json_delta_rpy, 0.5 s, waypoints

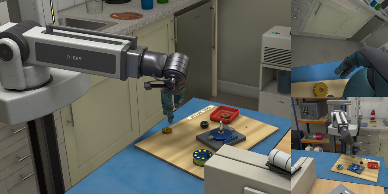R 420 253 70, 1 0 -100, -71 71 -1, 43, tips 15 19 122, 23 76 123, 6 77 123, -8 31 78, -18 32 70. Camera 1248 -819 751, -59 69 -41, 77 63 -6

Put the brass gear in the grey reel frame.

{"arm": {"position": {"x": -4.3, "y": -8.8, "z": -0.5}, "rotation": {"roll": -0.4, "pitch": 0.3, "yaw": 0.7}, "grip": 0.45, "thumb": {"thumb_x": 0.0, "thumb_y": 0.8, "thumb_z": 0.0}, "index": {"index_x": 0.0, "index_y": 0.1, "index_z": 0.0}, "middle": {"middle_x": 0.0, "middle_y": -0.5, "middle_z": -0.1}, "ring": {"ring_x": 0.0, "ring_y": -0.2, "ring_z": -0.1}, "little": {"little_x": 0.1, "little_y": 0.0, "little_z": 0.5}}}
